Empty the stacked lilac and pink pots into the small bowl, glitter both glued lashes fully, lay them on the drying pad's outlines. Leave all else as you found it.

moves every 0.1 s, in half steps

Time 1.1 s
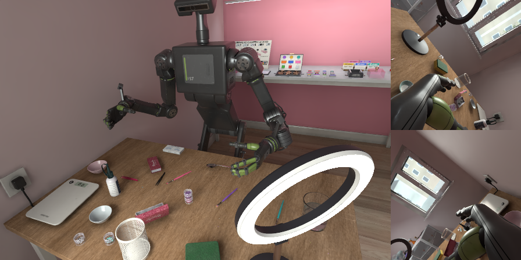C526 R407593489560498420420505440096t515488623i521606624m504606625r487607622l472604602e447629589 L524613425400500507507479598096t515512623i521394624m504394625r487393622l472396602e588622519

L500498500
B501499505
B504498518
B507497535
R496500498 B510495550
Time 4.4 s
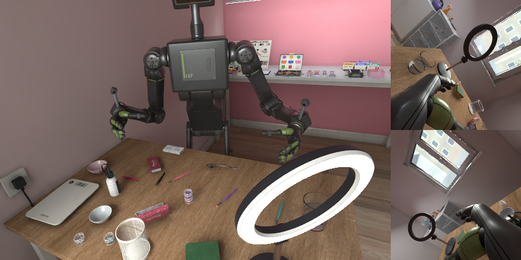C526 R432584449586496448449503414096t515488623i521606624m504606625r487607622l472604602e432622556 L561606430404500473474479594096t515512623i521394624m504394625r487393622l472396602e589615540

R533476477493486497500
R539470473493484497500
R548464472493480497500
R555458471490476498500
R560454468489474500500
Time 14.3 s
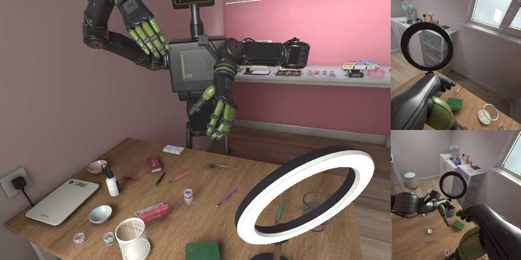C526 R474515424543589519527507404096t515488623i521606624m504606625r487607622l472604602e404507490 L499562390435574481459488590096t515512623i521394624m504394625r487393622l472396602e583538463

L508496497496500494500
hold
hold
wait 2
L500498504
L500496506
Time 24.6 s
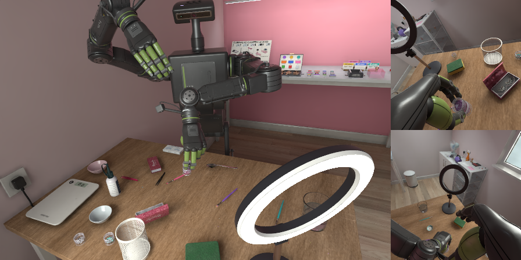C526 R474529424543588519527507404096t515488623i521606624m504606625r487607622l472604602e404522490 L484611417482598507476489597022t515472624i524434625m506435625r490457556l478458551e560555457

L516462513512472518500
L516462515512472518500
L515460517510470517500
L515460517510470517500
L517460518512470518500
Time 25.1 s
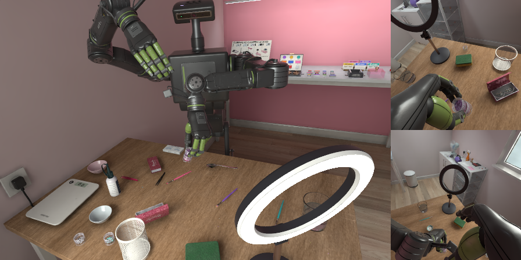C526 R474529424543588519527507404096t515488623i521606624m504606625r487607622l472604602e404522490 L487601420464593509454474585022t515472624i524434625m506435625r490457556l478458551e566553458

L516460519512470518500
L515458521513472516500
L516458524513472516500
L516458524513470516500
L516458524513470516500
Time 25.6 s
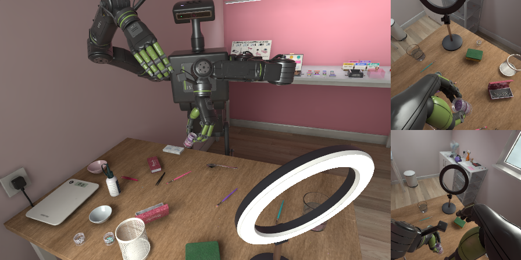C526 R474529424543588519527507404096t515488623i521606624m504606625r487607622l472604602e404522490 L490590425449585507439458567022t515472624i524434625m506435625r490457556l478458551e572550460

L517456526513470516500
L518458529514470514500
L518458531516470515500
L517456533516470515500t501476492i498512496
L518458535514470512500
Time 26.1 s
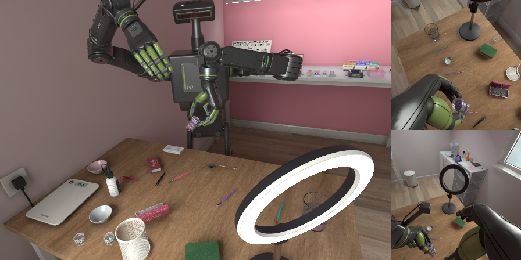C526 R474529424543588519527507404096t515488623i521606624m504606625r487607622l472604602e404522490 L495577434435576500430440538022t515472624i524435625m506435625r490457556l478458551e577547461

L520458536514470512500
L520458536516470513500t502475491i498513496e521472513
L515468528513478510500e521472513
L507486514e510488506
Lt502476492i498512496
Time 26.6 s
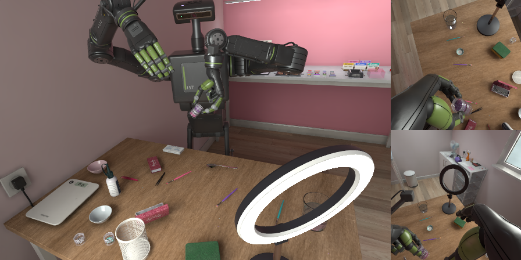C526 R474529424543589519527507404096t515488623i521606624m504606625r487607622l472604602e404522490 L498570440429571495430431519022t514472624i524435625m506435625r490457556l478458551e582542464

hold
Lm500512495
hold
Ri498500500m500487500r500495501
Ri496500500m500461491r500472499l501485506
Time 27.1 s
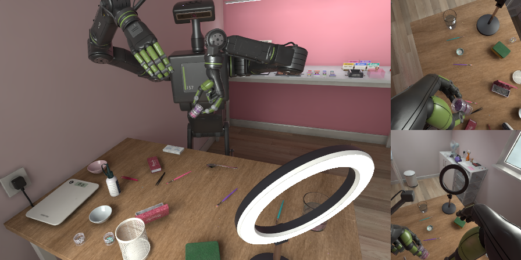C526 R474529424543589519527507404096t515488623i520606624m504599625r487603622l472604602e404522490 L498570440430571495430431519022t514472624i524435625m506435625r490457556l478458551e582542464

Ri495500500m501444468r501440477l505454502
Rm502453454r502441452l507437478
Ri498500500m502477460r505466447l506453454
Rm501494479r503492468l504481457
Rm501499492r500500492l500500479
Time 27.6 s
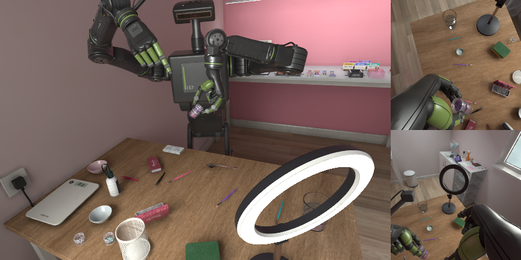C526 R474529424543589519527507404072t515488623i516605624m506544576r491540568l478538564e404522490 L498570440430571495430431519022t514472624i524435625m506435625r490457556l478458551e582542464

Rr500500498l500501493 Lt504476492
R507512505504498502500t500509501i500491501m500500499r499500497
R519542512512494503500t500512501i500489501l501500498
R530568517517490505500t500514501i500486501
R534578518519488506500t500512500i500487500
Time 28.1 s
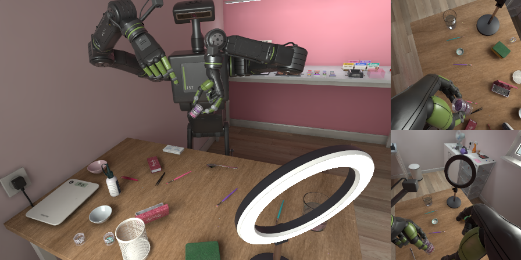C526 R478540426539587529532517407051t515501624i516592625m506544574r490540566l479539560e405525487 L498570440430571495430431519022t515472624i524435625m506435625r490457556l478458551e582542464

R533580520520486504500t500513500i500486500e511530479
R533578520518488503500t500513500i500488500e513528479
R533578520518488503500i500492500l500500499e516532476 L500496504
R533578520520488504500t500501500i500498500l500499500
R528566516517490505500t500502500i500499500l501500500
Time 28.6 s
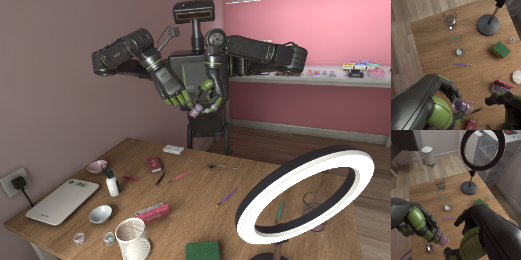C526 R487562431531581549542535416032t515514624i516578625m506544574r490540566l479539559e409534481 L498570440430571495430431519022t515472624i524435625m506435625r490457556l478458551e582542464

R516534509508494501500t501512498i501486498m500500499r500501499l500500499
Rt500501500i500499500m500500501r500501500l500501500
R498496504500500500500t500499500i499502500m500500501
Rm500500501r500500501l500500501
L499498502
hold
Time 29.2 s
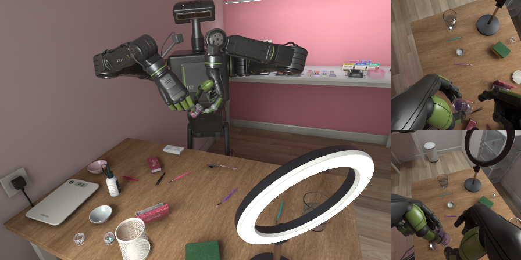C526 R488564432530580552543537418029t515516624i515577625m506544575r490540566l478539560e410536479 L498570440430571495430431519022t515472624i524435625m506435625r490457556l478458551e582542464

hold
hold
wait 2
R507510509
R513524516
R514528519
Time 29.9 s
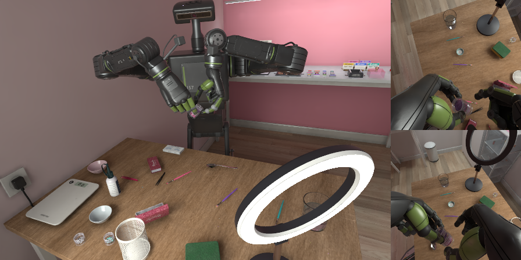C526 R489567433530580552543537418029t515516624i515577625m506544575r490540566l478539560e410537479 L498570440430571495430431519022t515472624i524435625m506435625r490457556l478458551e582542464

R512524518
R510520517
R508518516
R507516514
R508514512
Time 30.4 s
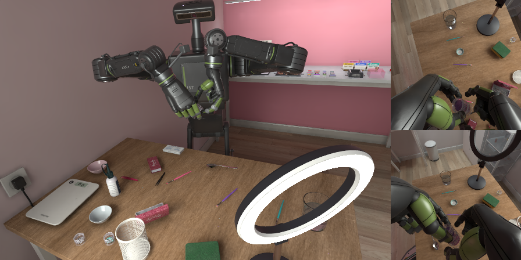C526 R492573437530580552543537418029t515516624i515577625m506544575r490540566l478539560e408540479 L498570440430571495430431519022t515472624i524435625m506435625r490457556l478458551e582542464

R505514513e497500501
R505512513
R503506508
Lt502476492i497513496m500511496
hold
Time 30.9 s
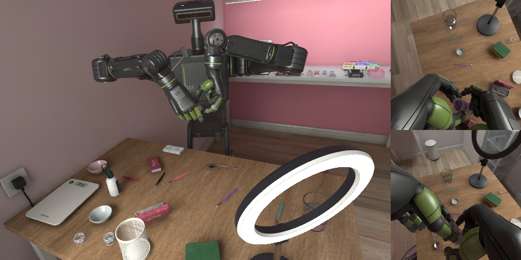C526 R493576439530580552543537418029t515516624i515577625m506544575r490540566l478539560e408540480 L498570440430571495430431519022t515472624i524435625m506435625r490457556l478458551e582542464

hold
R499500502t500506500i500496500
R500502504
R500502504499502497500i500496500
R500502504t500504500i500496500
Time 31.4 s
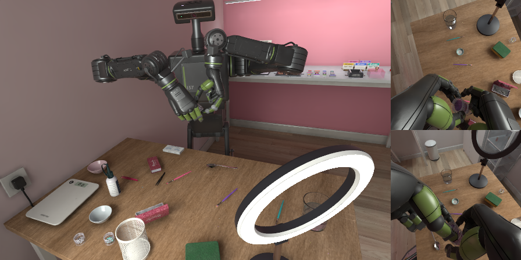C526 R493576439531580551543536417022t515521624i515573625m506544574r490540566l478539560e407540480 L498570440430571495430431519022t515472624i523434625m506435626r490457556l478458551e582542464

R501502507500500500500t500503500i500496500
R503502508t500503500i500496500
R504504506t500504500i500496500
R504504506i500496500 Lt502473491i498515495m500514495
R503504508t500499500i500496500 Lt502470489i498516494m500515494
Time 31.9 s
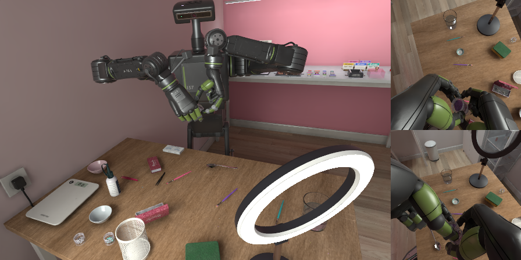C526 R494577440531580551543536417015t516525624i515568625m506543574r490540566l478539560e407541480 L498570440430571495429432519022t515472624i523434625m506435626r490457556l478458551e582542464

R503504508i500496500m500500501 Lt503467487i498518493m500517493
R504504506t499499500i500496500
R504504506i500496500 Lt505467487
Ri500496500
R502502505i500495500 Lt505465485i498517495m499519492
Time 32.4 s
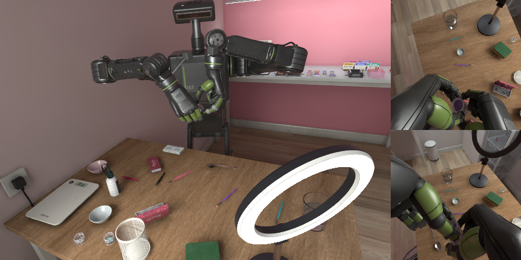C526 R494578440531580551542536417014t515523625i515563625m506543572r490540566l478539560e406541480 L498570440430571495429432519022t514472624i523435625m507435625r490457556l478458551e582542464

Ri501495500
Ri501495500
Ri501495500
Ri500495500 Lt505465485i497518494m498521492
Rt500506499i500496499
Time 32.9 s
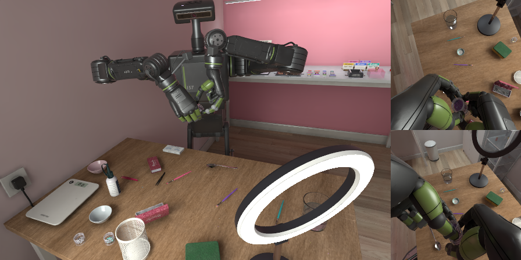C526 R494578440531580551542536417012t515523625i516556626m506543573r490540566l478539560e406541480 L498570440430571495429432519021t514471624i525435626m507434626r490457556l478458551e582542464

Rt501520495i502485493m500500499r500500498l501500498
Rt503534488i506472484m500500497r500500497
Rt505544479i508464475m500500497l501500497
Rt505543479i508468478m500500497r500500497
Rt504541480i507468478m500501498r500500497l501500498
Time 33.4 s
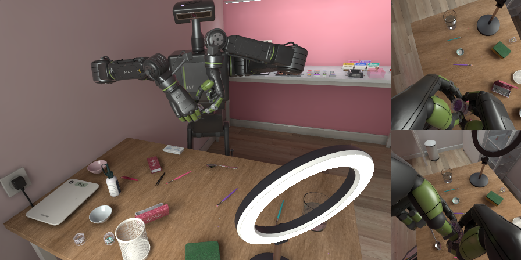C526 R494579440531580551542537417002t516529623i517550622m506545566r490540563l479539557e406541480 L498570440430571495429432519021t512471624i525436625m506435626r490457556l478458551e582542464

Rt504539481m500500498l501500498
Rt504539481i507467479m500500498r500500497l500500498
Rt505539481l500500498 Lt504477493i497510497m500513495
Lt501496499i500502499m500502499
Rt505539481i507466478r500501497l500501498 Lt500502500i500498500m500498500
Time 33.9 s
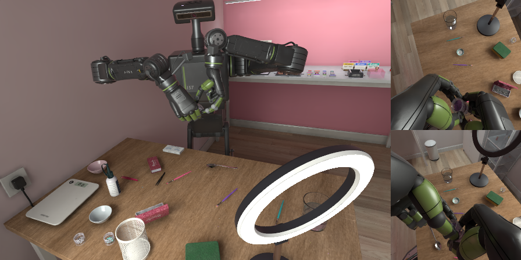C526 R494579440531580551542537417002t515531623i517550623m506546563r490540560l479539554e406541480 L498570440430571495429432519022t512472624i525436626m506434626r490457556l478458551e582542464

Lt500503500i501496500m500497500
Lt501507500i500493500m500493500r500501501l500501501
Rt505538482i507467478r500501499l500501498 Lt503512500i499488500m500489499r500501502
Rt504531488i505473485m500499499r500501499 Lt503508500i499492500r500502506l501502505
Rt504528489i505475487 Li499496500m500496499r500501504l501501504
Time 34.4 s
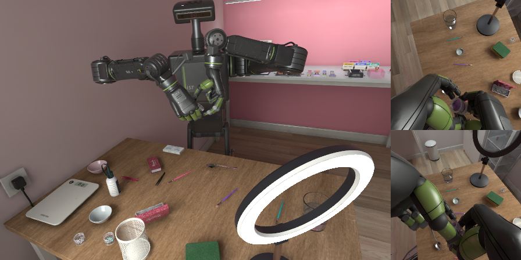C526 R494579440531580551543536417002t514530623i517550623m506546563r490541557l478541551e406541480 L498570440430571495430431519043t514481624i525424626m506423626r490458558l478460552e582542464

Rt504529489r499501499l500501500 Lr500501506l501501506
Rr499501499 Lm501502500r500501505
Lt501503501l500501504
L501496503r500500502l500500502
L507490503t501503501r500500501
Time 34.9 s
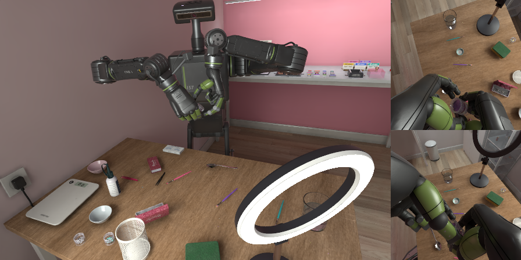C526 R494579440531580551543536417003t514530623i517551624m506545562r490542556l478542551e406541480 L498570440430571495430431519044t515482625i524423626m507424625r490460565l478461559e582542464

L516480502t501502500
L524474503
L531468504t500499500
L528470505t500499500e520478515
L516482504
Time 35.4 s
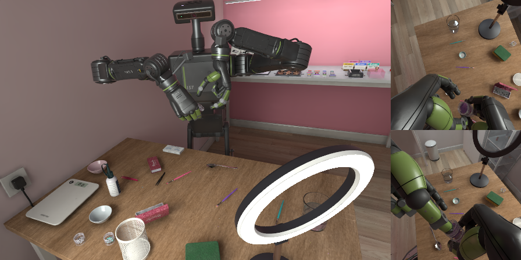C526 R494579440531580551543536417003t514530623i517551624m506545562r490542556l478542551e406541480 L505564440430571495430431519045t515483625i524423626m507424625r490460566l479461560e587539467

hold
hold
hold
hold
hold
Lt499501500i499497500m499502499
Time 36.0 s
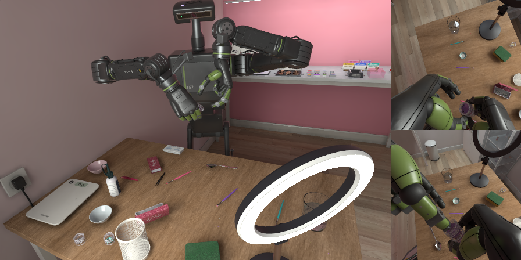C526 R494579440531580551543536417003t514530623i517551624m506545562r490542556l478542551e407541480 L505563440430571495430431519045t515483625i524423626m507424625r490460566l479461560e587538467

Lt499509501i497488501m498516490
Lt499520500i495478500m498526475
Lt500525499i494477499m500528458
Lt501520497i494483497m502517464
Lm501506476
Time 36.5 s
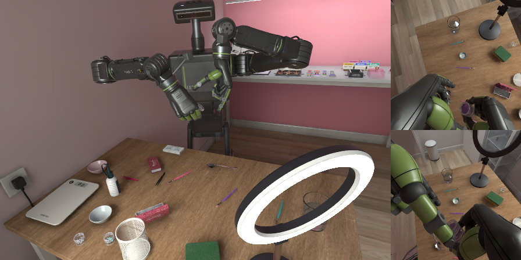C526 R494579440531580551543536417003t514530623i517551624m506545562r490542556l478542551e407541480 L505563440430571495430431519068t515509624i517396624m506456581r490460566l479461560e587538467

Lt500505499
Lm500500495
hold
Lt500493501i499503501
L498506504511500505500t500483502i499511502
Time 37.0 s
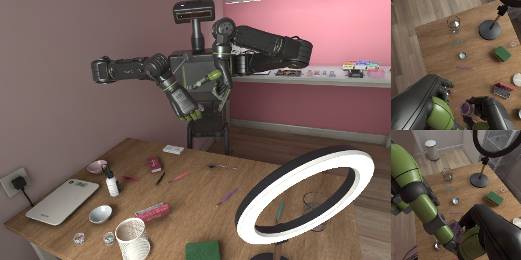C526 R494579440531580551543536417003t514530623i517551624m506545562r490542556l478542551e407541480 L505563440429571496430431518067t515509624i515396624m506456574r490460566l479461560e587538467

L496516505525500508500
L496520505532500511500t500488500i500513500
L495518507533500514500t500490500i500510500
L497516507533500515500t500488500i500510500
L497516507533500515500t500488500i500511500
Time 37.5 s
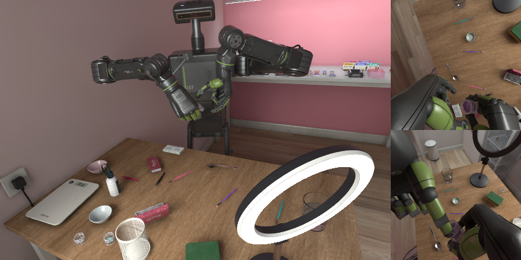C526 R494579440531580551543536417003t514530623i517551624m506545562r490542556l478542551e407541480 L504568442421560516439421496037t515487625i515415626m506456574r490460566l479461560e587545466

L498514506533500515500t500497500i500511500
L496512505531500515500t500498500i500504500
L497512503530498517500t500499500i500504500
L497510503530498517500
L499508502530500517500i500504499
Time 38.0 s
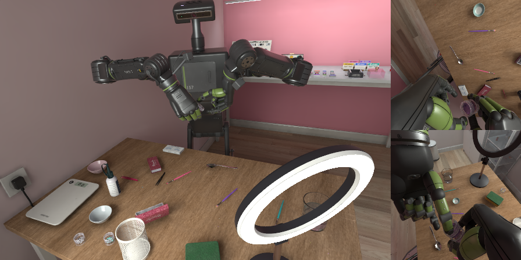C526 R494579440531580551543536417003t514530623i517551624m506545562r490542556l478542551e406541480 L503571443414542529450417473028t515483625i515423626m506457574r490460566l479461560e588554465

L500506500531500519500t501492499i501510499m500500498r500500499l500500499
L502506496531498519500t500499500i500501500m500500501r500500501l501500500
L502506496529496518500i500498500m500500501
L502506494527496519500r500500501
L505504493526496521500
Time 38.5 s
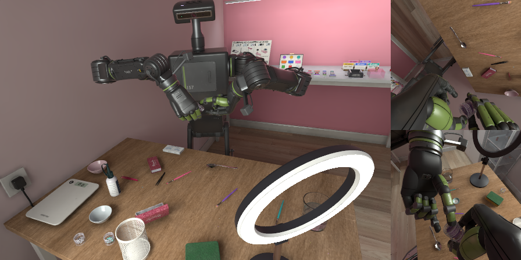C526 R494579440531580551543536417003t514530623i517551624m506545562r490542556l478542551e406541480 L503572441407514535468421447026t515482625i515425625m506457574r490460566l479461560e588563465

L502504496528498522500
L497506501528500522500
L490506509525502523500
L486506514525502523500
L482504517524504525500
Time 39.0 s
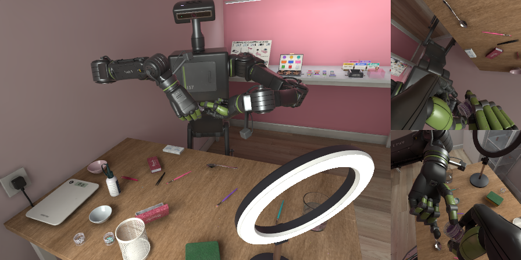C526 R494579440531580551543536417003t514530623i517551624m506545562r490542556l478542551e406541480 L502573442408487536482431430026t515482625i515425625m506457574r490460566l479461560e587573466

L481504520522506526500
L480504522523506524500
Rt507532487i506474485r500501500 L482502518524504525500t501498499e487536505
Rt508536484i506471482m500500501 L482502517524502525500
Rt509540481i507468479 L485502516524502525500t502496499
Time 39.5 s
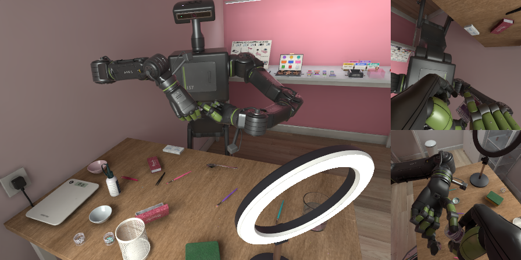C526 R494579441531580551543536417002t512530623i518549623m506545562r490543556l478542551e406541480 L498572446417455532496447415030t513486624i515425625m506457574r490460566l479461560e584584468

Rt509541480i507468478 L486502514524502525500t503494500
Ri507468479 L487504510524502525500t504493500
L491504507524500525500
Rt508540481i507467478 L491506507525498523500t506492500
L493508506525498523500t508492500
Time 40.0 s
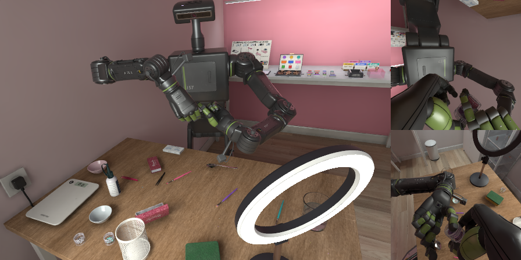C526 R494579441531580551543537417002t511530623i517549623m506546562r490543556l478542551e406542480 L496572447431430517508469405029t510485624i515425625m506457574r490460566l479461560e580596472

L495510502525498523500t509491500
L496512498528496522500
L499516497530496523500t510492500
L500520496530496521500t511493500
L500522494528494520500t512493500
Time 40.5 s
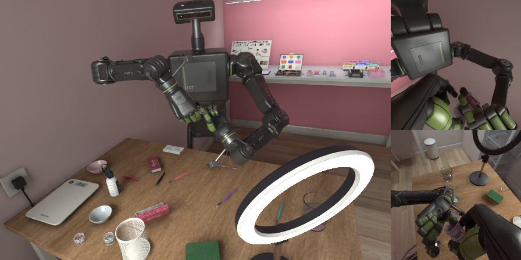C526 R494580441531580552542538417002t513531623i517551623m506546562r490543556l478542551e406542480 L498573444448415495517495402023t511479624i515425625m506457574r490460566l479461560e576607478

L503526493528492520500t513495500
L506528491531494519500
L502524494523496514500t513498500
Ri508463476 Lt514499500
Lt508501500
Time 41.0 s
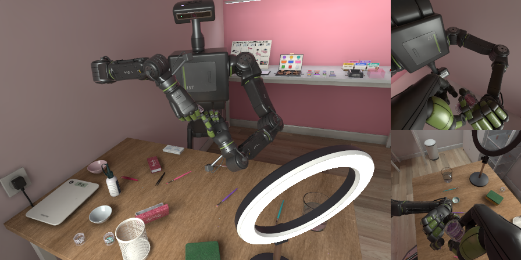C526 R494579440531580552542537417002t514531623i517550623m506546561r490543556l478542551e406541480 L499577441460411479521513403021t518477624i515425625m506457574r490460566l479461560e573615484

Lt507502500
Lt506502500
Lt505503500
hold
Lt504503500
